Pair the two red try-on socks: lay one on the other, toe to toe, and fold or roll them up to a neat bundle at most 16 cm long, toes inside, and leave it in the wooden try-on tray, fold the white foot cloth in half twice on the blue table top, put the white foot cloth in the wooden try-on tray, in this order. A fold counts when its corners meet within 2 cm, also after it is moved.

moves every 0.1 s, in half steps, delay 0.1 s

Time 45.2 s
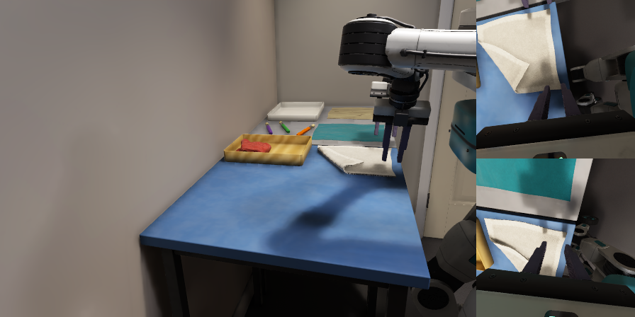C520 R620591526485596478593506464045e704529555 L602591475504597526593506464027e552509402

R518510497 L507506506
R504502500
hold
hold
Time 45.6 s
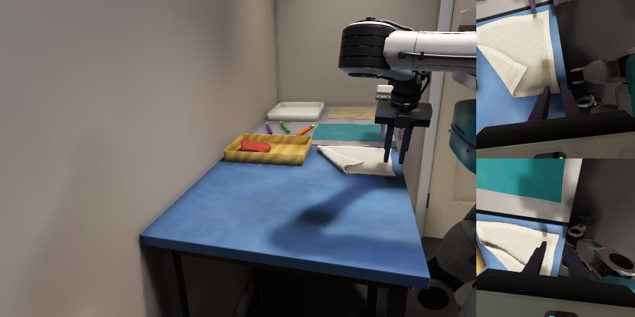C520 R622592525486596478593506464045e706530553 L602592476504597526593506464027e552509403

hold
R498520501500500500482 L499520498
R498538501 L499538496502498499500
R500542500500498500500e494480507 L499542498
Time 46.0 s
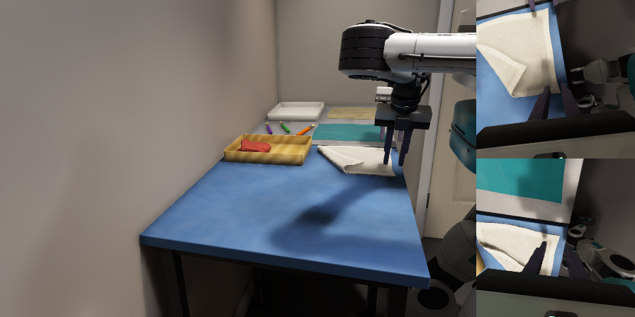C520 R622596526486596478593505464045e706529554 L602596475504596526593506464027e552512403

R499536498e493476509 L500536500
R500528500e492480507 L500528500
R500520500e496484506 L502520499
R500510500e499492503
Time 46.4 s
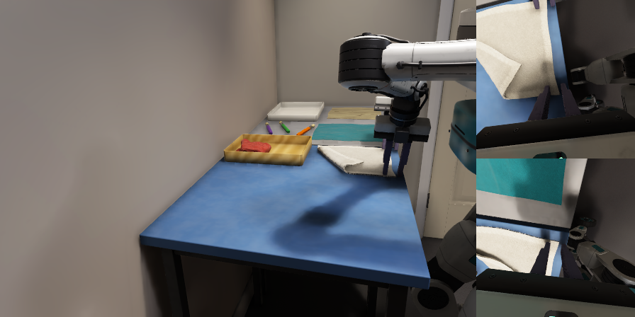C520 R622602525486596478593506465027e704524555 L602602475504596527593506465027e552516403

L499504498
hold
hold
R500506500499500498473 L500504500497500499473
hold
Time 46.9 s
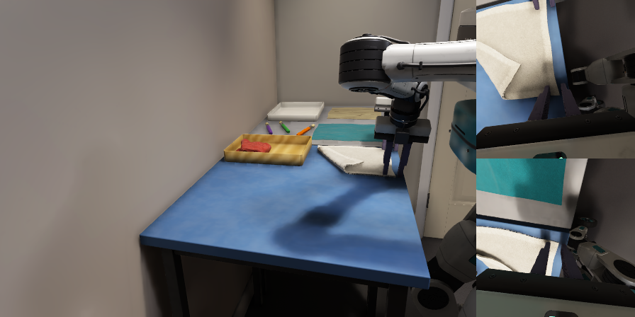C520 R622602525485596478593506465027e704524556 L602602475504596527593506465027e552516403

hold
hold
hold
R503506501
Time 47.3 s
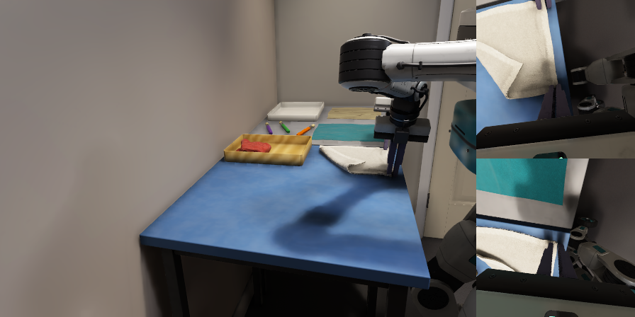C520 R621602525485596478593506465003e704524556 L602602476504596527593506465003e552516403

hold
hold
R498490501e499500503 L493490498e499484496
R491472503e491504505 L485470501
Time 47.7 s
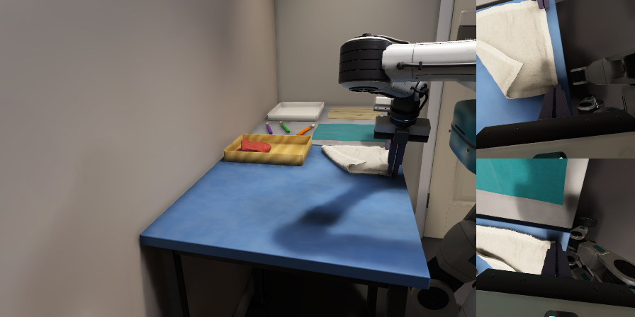C520 R621600526486596477593506465002e704524556 L601600476504596527593506465003e552514403

R475454507e476496515 L472452506
R459440509e460488525 L460440506500498500500
R443430513e440480533 L443428508
R431424515 L432422512
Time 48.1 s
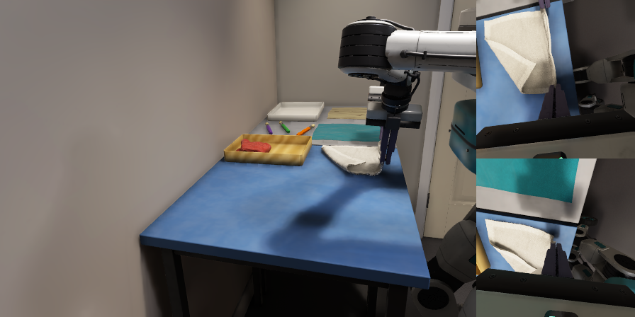C520 R613589527486596477593505465002e695522561 L594588477504596527594505466003e551507397

R425418515 L426420515
R423418516 L424418513
R425418515501498502500 L424416513
R424418513 L424416513
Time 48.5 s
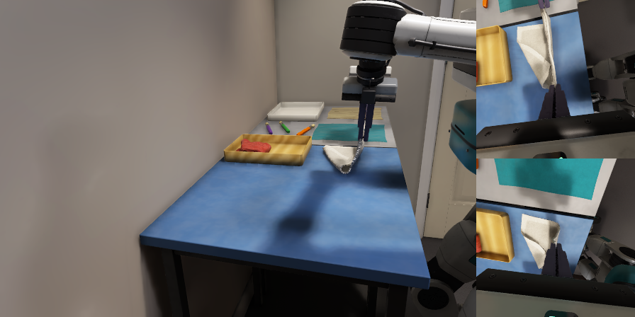C520 R596570531486596477594505466002e678513566 L577570480505596527594505465003e550500391

R423418516 L424418513499498503500
R423418516 L426418513
R426422515e425448494 L428420514
R430426513e432450489 L432426512500498500500
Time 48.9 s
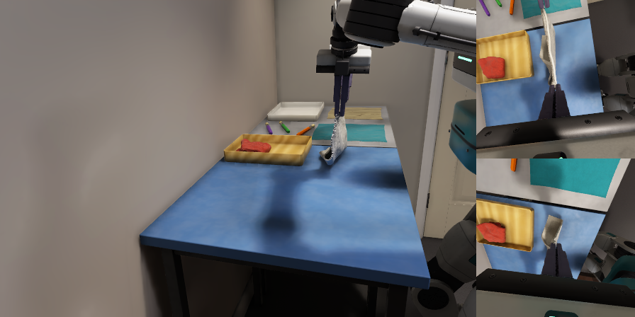C520 R580553534486596477594505466002e660503567 L561552483504596526594505466003e552495391

R440436512e439458486 L440436512
R453448511e452466486 L450446510
R463460509 L464460507
R474472505500498500500 L474472503
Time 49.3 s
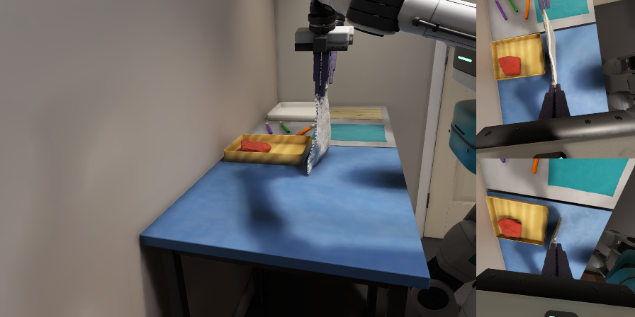C520 R569540536486596477594506466002e650495564 L550540485504596526594505467003e554491394

R486486503 L485486501
hold
L500500500
hold
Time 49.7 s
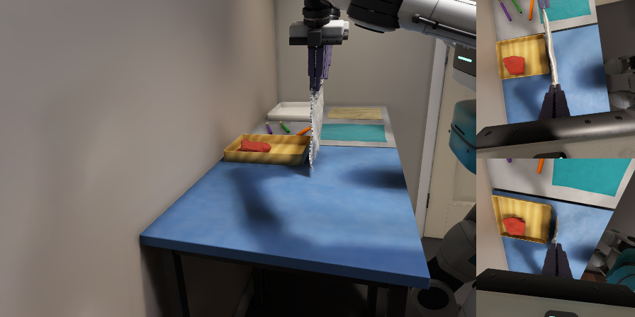C520 R567539536486596477594505467002e647494563 L549538486504596527594505467003e554490395

hold
hold
hold
hold
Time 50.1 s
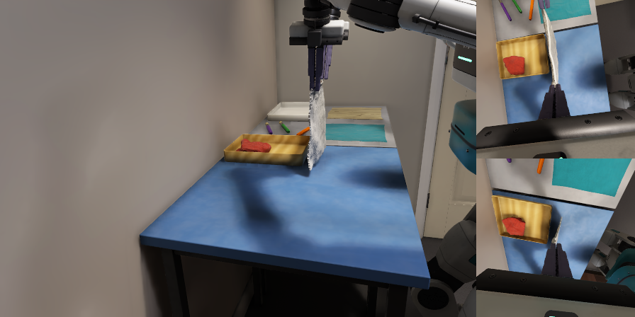C520 R567539536486596477594505467002e648494563 L549539486504596527594505467003e554490395

hold
hold
hold
hold
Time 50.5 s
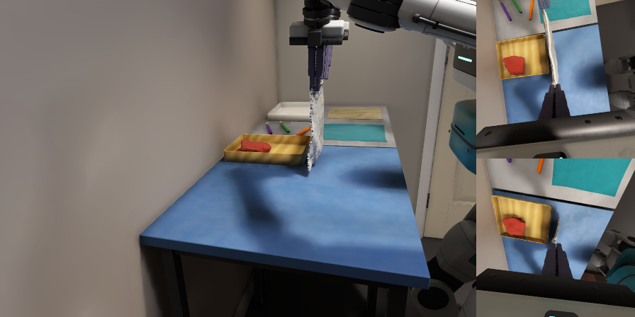C520 R567539536486596477594505467002e648494563 L549539486504596527594505467003e554490395

hold
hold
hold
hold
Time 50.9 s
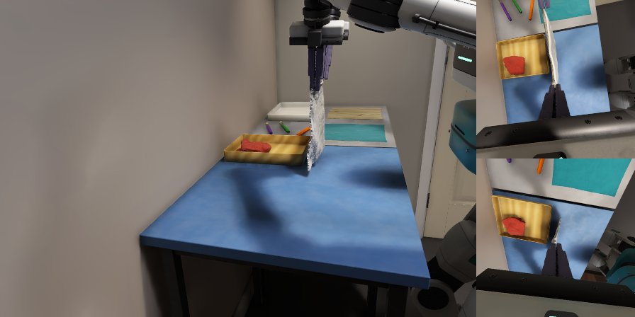C520 R567539536486596477594505467002e648494563 L549539486504596527594505467003e554490395

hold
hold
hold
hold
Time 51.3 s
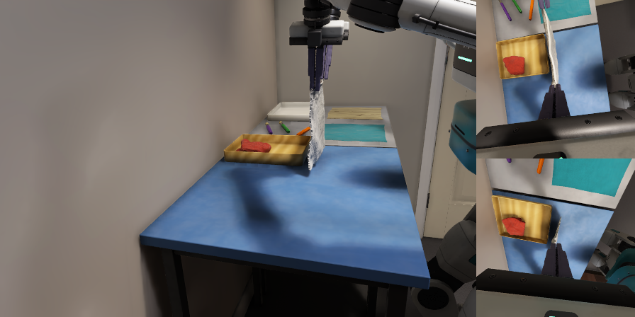C520 R567539536486596477594505467002e648494563 L549539486504596527594505467003e554490395

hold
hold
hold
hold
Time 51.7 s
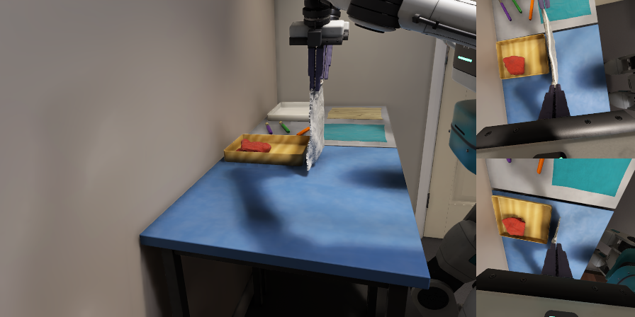C520 R567539536486596477594505467002e648494563 L549539486504596527594505467003e554490395

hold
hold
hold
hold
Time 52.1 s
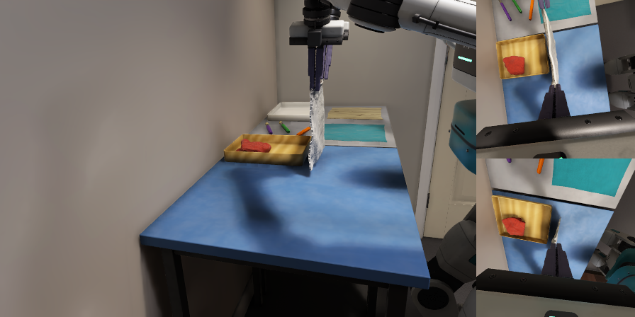C520 R567539536486596477594505467002e648494563 L549539486504596527594505467003e554490395

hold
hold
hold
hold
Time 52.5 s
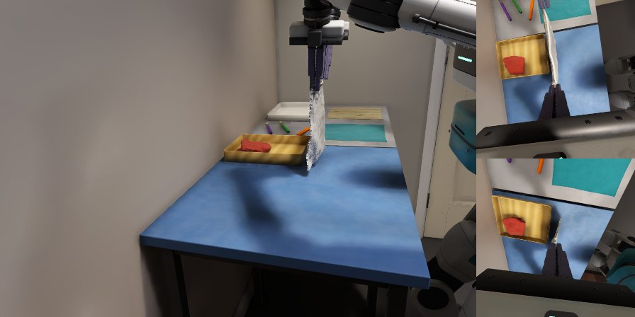C520 R567539536486596477594505467002e648494563 L549539486504596527594505467003e554490395

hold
R515516494 L516516496
R532530488 L533532490
R555534482 L553536482
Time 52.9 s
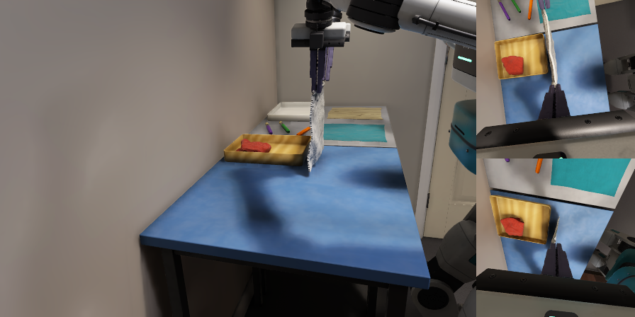C520 R570542535486596477594506467002e651496564 L552542485504596527594506467003e553491393

R570532476 L570532476
R576538474500500500500 L576538474500500500500
R571548474502500499500 L569548474
R562560477 L562560477
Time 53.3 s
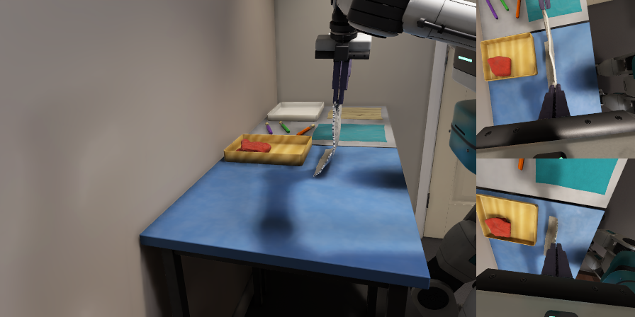C520 R585551529485596478594507466002e665504567 L567551480503596527594507467003e551493388

R556566479 L556566479e495514491
R555568482 L554568480
R555568482500500500500 L554568480
R552568481 L554568480
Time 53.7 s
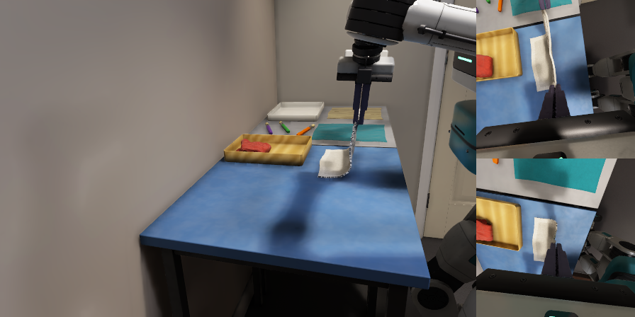C520 R597566525485596478594507466002e676512567 L579565475503596527594506467003e550497387

R551564481 L551564481
R542552487 L541552485
R531538491 L530538489
R515520494 L517520494
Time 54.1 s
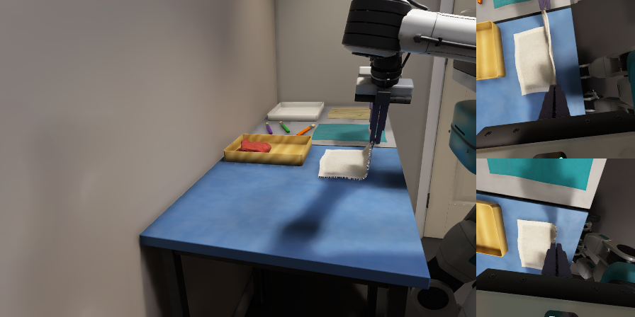C520 R607578521485596478594506466002e686518564 L589578472503596527594506467003e550501389

L505506496
hold
hold
L498500501
hold
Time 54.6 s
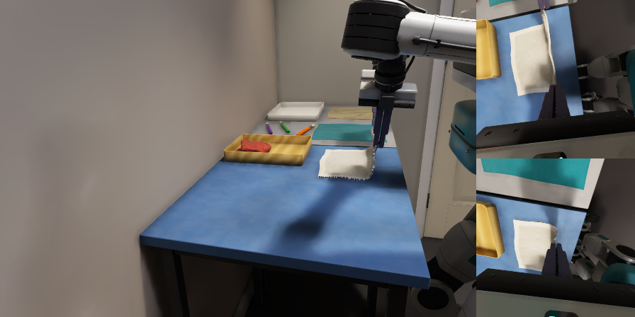C520 R607578521486596478594506466002e686518564 L589578471503596527594506467003e550501389

R493502503499500498500 L493502503499500498500
R478508508497500493500 L475506507497500493500
R460512513494500485500 L457512512494500485500
R444516516492500479500e403460515 L444518516492500479500
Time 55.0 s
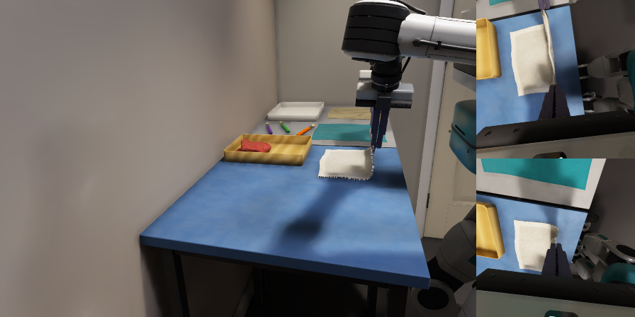C520 R604579522490597476594502466002e678515566 L585579473507596525594502467003e549505388

R437520521492500478500 L439520520492500478500
R436522524492500478500 L437522521494500477500
R441528524492500478500 L440526522494500477500
R443532525494500477500 L443532523492500478500
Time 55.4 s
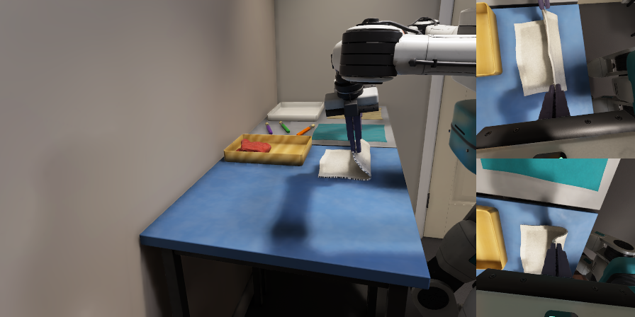C520 R590583527507595470593483467002e655508567 L572583477525595520593483467003e548514390

R447536524494500477500 L444538523490500478500
R449540523492500478500 L446542522492500478500
R453542522492500479500 L452542520493498481500
R459538517496500484500 L459538515495498487500
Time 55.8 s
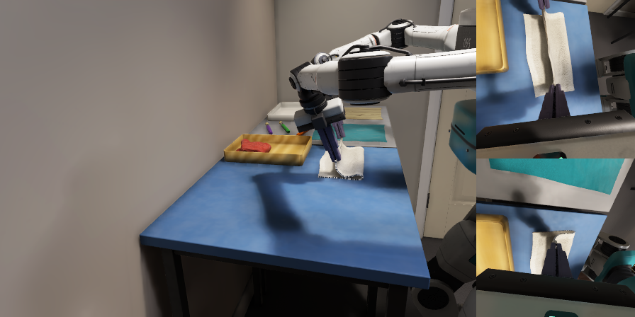C520 R578593532525589463588462470002e633511562 L560593482543589513587462469002e552524402

R469532514499500492500 L468530512497500493500
R478524510e468508484 L478522508
R488514507 L485516506
R494506502
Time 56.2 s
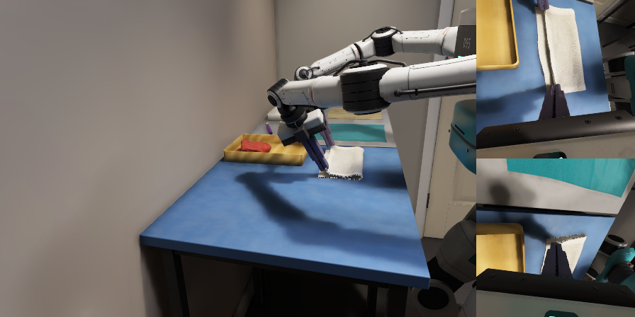C520 R573598534529588462586459470002e624514558 L555598484546588512586459469002e555527409

hold
hold
hold
R500500500499500498522 L500500500499500498522
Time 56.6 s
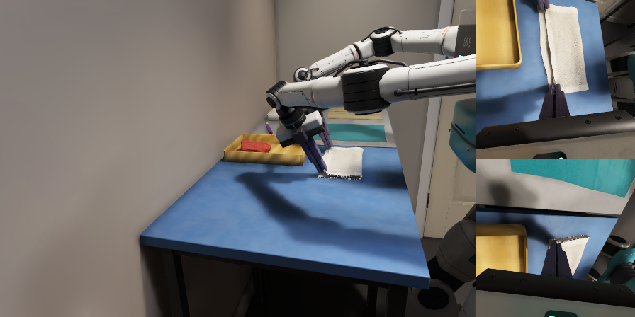C520 R573598534528588462586459470002e624514558 L555598484546588512586459469002e555527409

hold
R500500500500500500500
hold
hold
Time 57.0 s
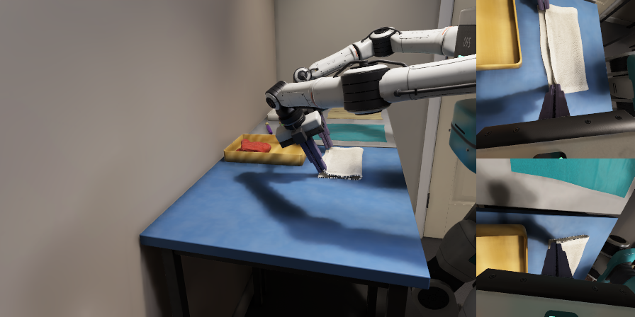C520 R573598534529588462586459470017e624514558 L555598484547588512586458469017e556527410

hold
R498492501 L496490500
R492478501 L490472502
R485464493502504499500 L481454490501500502500
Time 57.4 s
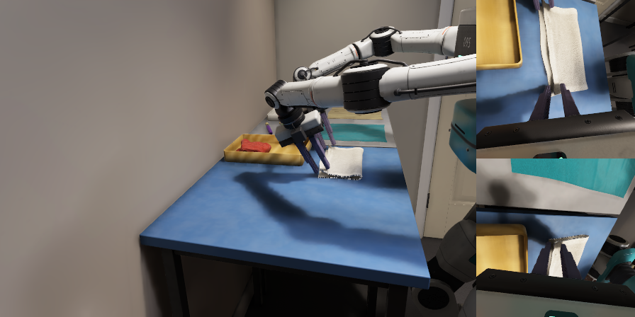C520 R572596534529588462586459470024e624513558 L553596484547588511586458470024e556526410

R482454475504512500500 L473442467501500504500
R483454453511526500500 L467440440502500506500
R488466438521544499500 L469446422504500511500
R493476428527558498500 L475456411506500515500
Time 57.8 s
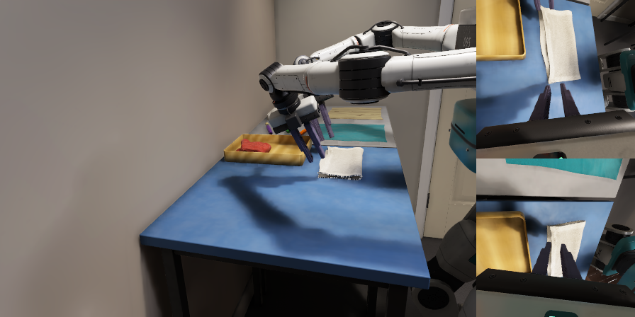C520 R568588526522591465578462450024e626507558 L547584473542590513588464469024e549519395

R495480423528564500500e515452499 L482464406506500515500
R494484421528566500500e500446487 L492472403504500516500
R492490422527566498500 L504480401504502516500e504474379
R490498422527566498500 L512486400506502515500e513478384
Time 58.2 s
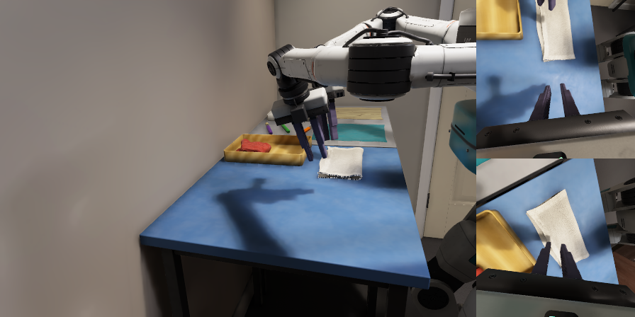C520 R567584509508597479545478413024e625497556 L545577452530594517592477468024e547513368

R489506423527566498500 L516490398505502513500
R487514424530566500500 L516490398505502513500
R487518426530566500500 L516490398503502514500
R486518428528564500500 L515490403503500514500
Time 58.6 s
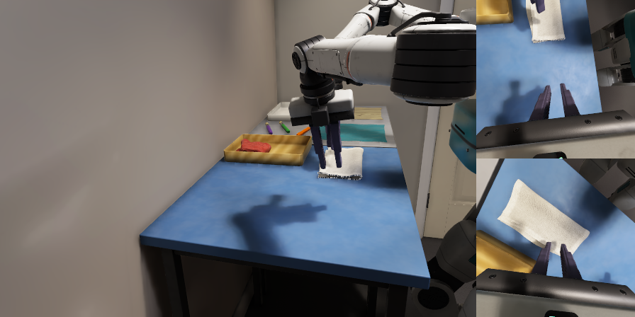C520 R564587492503600499498499400024e611487540 L548575430519596521594489466024e555511343

R486516435523560500500 L514492412503500514500
R490514444517544500500 L511494426502502512500
R493512458509522501500 L507494444503502507500
R495508474503508501500 L506496464501500504500
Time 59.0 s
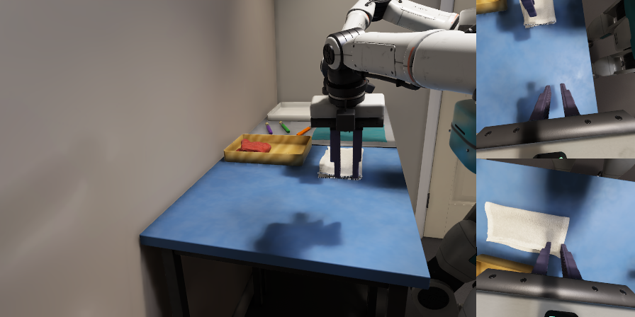C520 R562590480505599511467512406024e599485523 L550573413510596524594499466024e566512325

L503498484
R499500498
hold
hold
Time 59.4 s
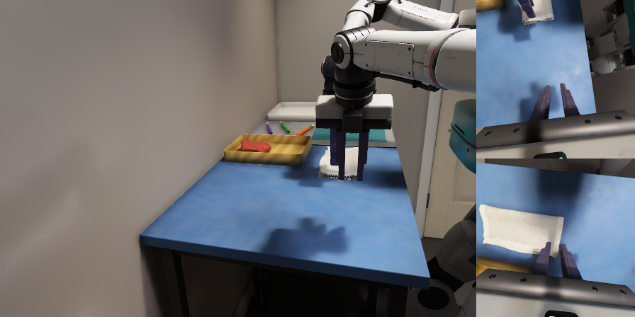C520 R562590478504599511466512407024e599485521 L551573411509597524594500466024e568512323

R503522503500498500514
R507542506
R507550506
R504544505
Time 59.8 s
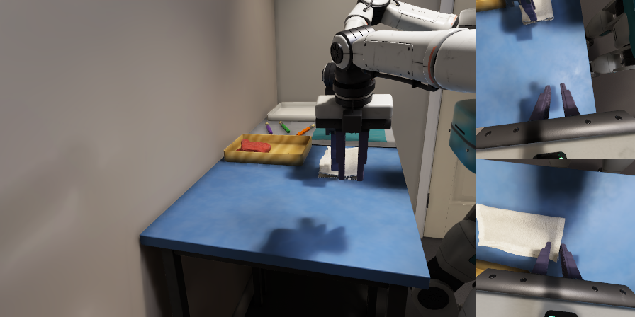C520 R563597479504599511467512407024e597488521 L551573411509597524594499466024e567512323

R503534501
R500522500
hold
R500504500
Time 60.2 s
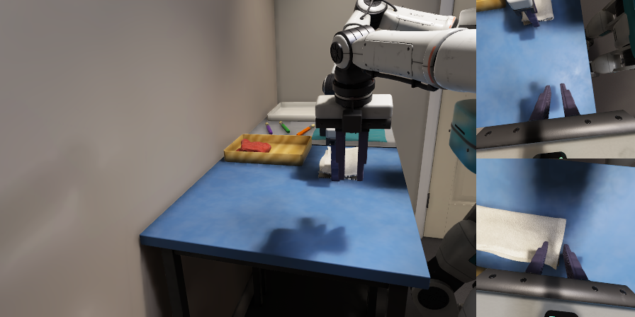C520 R563602479504599511467512407038e596491521 L551573411509597524594499466024e567512323

hold
hold
R500504500500500500462
hold
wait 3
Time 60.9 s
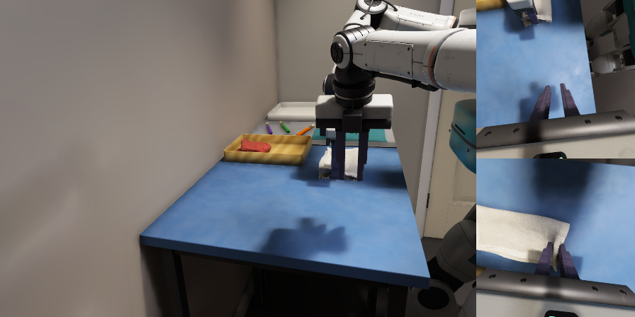C520 R563602480504599512467513407005e596491521 L551573411509597524594499466024e567512323

hold
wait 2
R505486507
R509462518496500501500
R513444536487500505500
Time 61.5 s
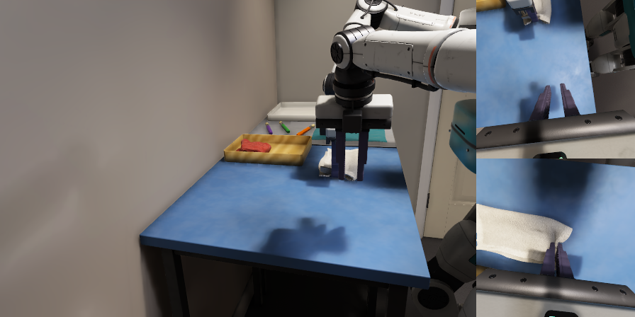C520 R563600481504599511467512407005e598488524 L551573411509597524594499466024e567512323

R516436549477500506500
R519442557467500510500
R521452563462500512500
R522460566460500513500e637552622
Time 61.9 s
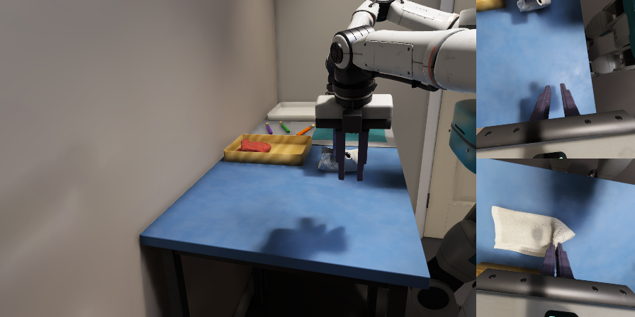C520 R568586493496599488467488407005e620486548 L551573411509597524594499466024e567512323

R525468572462500512500e641576603
R528486575462500512500 Le500496500
R526504576463500514500
R525526572463500514500
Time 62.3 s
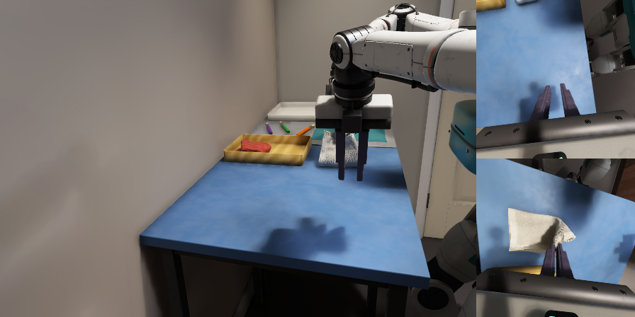C520 R573582507487592464469462413005e649502566 L551573411509597524594499466024e568511323

R522540564464500511500
R517546551472500510500
R513546540481500507500
R510538526
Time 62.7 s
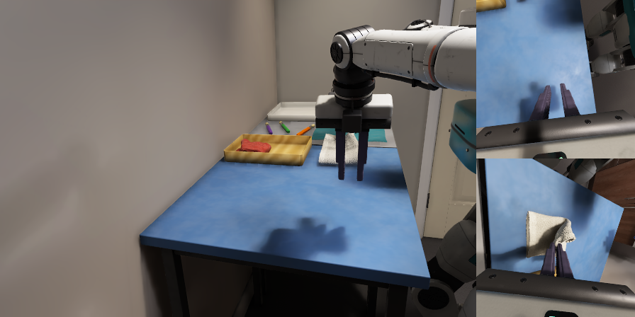C520 R577590520480580443473439425005e661513568 L551573411509597524594499466024e567511323

R506526515
R502512506
R501504502
hold
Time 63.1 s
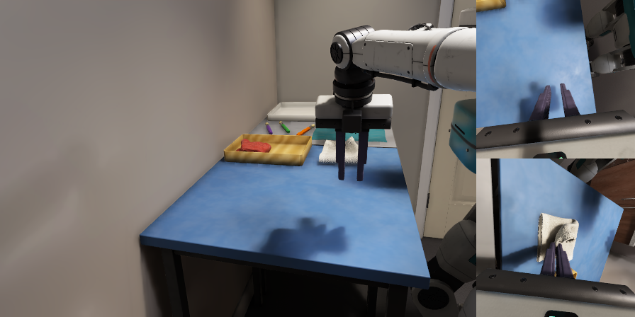C520 R578595523480579442473438426005e661514568 L551573411509597524594499466024e567511323

hold
R499500498498500501540
R499500498498500501540
R500500500500500500540
R500500500500500500540
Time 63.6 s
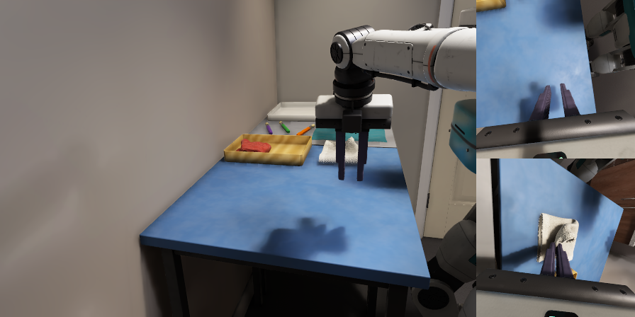C520 R578595523479578441473438426005e661514568 L551573411509597524594499466024e567511323

R500500500500500500540
R500500500500500500524
hold
hold
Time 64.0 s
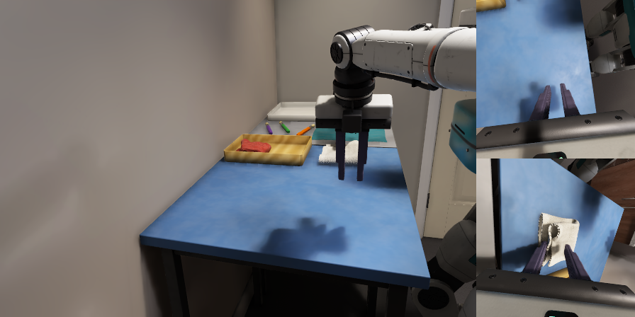C520 R578595523479578442473438426051e661514568 L551573411509597524594499466024e567511323

hold
hold
R503496509
R508488522
R510474528509500497500
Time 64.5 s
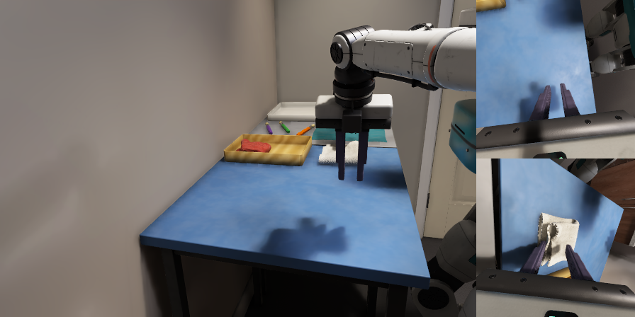C520 R579594524480578442473438426051e663514568 L551573411509597524594499466024e567511323

R509462524526498490500
R501458502543498484500
R493464470554500480500e435444492
R489478453555500482500e404434482
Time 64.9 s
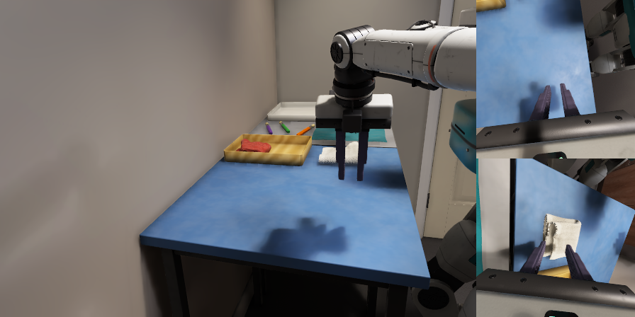C520 R579586527487591461469459414051e658507567 L551573411509597524594499466024e567512323

R488494451549500484500e388432469
R490504457540502487500e394446462
R493506469529502491500
R497504480517500494500
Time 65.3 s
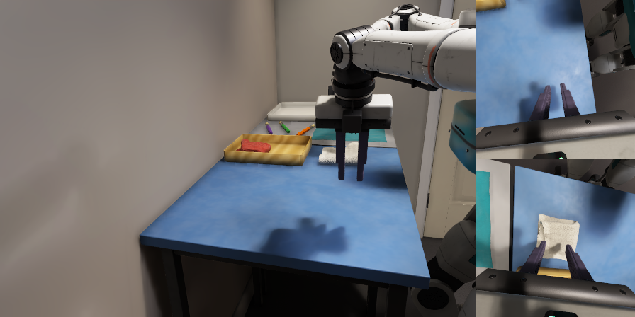C520 R577585517498600495467495406051e636495560 L551573411509597524594499466024e567512324

R499502492
hold
hold
R484514497
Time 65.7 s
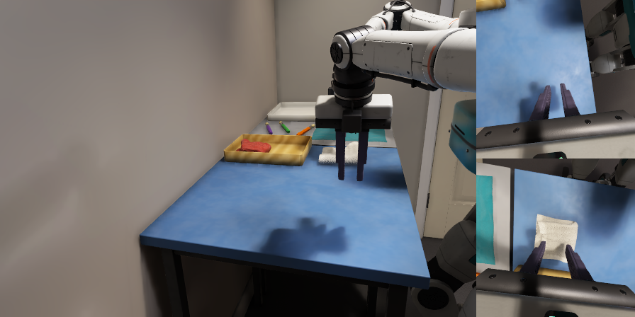C520 R577586515500600500467500406051e633494559 L551573411509597524594499466024e567512324

R471530496
R464540496
R464540496
R478534499
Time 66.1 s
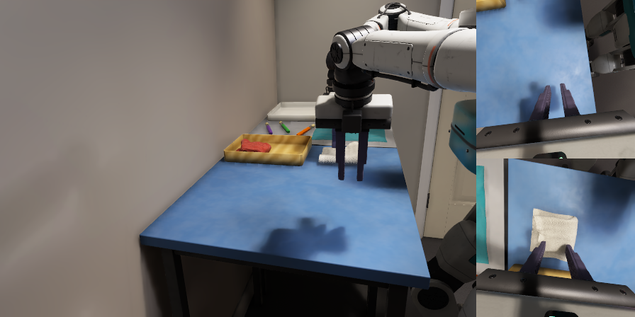C520 R571592514500600500466500406051e626497556 L551573411509597524594499466024e567512323

R492526501
R501520504
R505516507
R506512511
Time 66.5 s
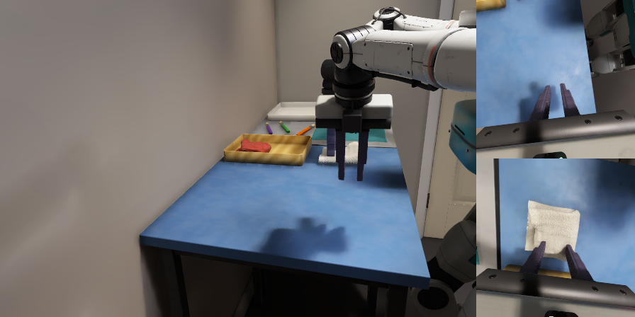C520 R569598515500600500467500406051e625500556 L551573411509597524594499466024e567512323

R509508514
R510504515e518514513
R510502515e518516513
Re509510507
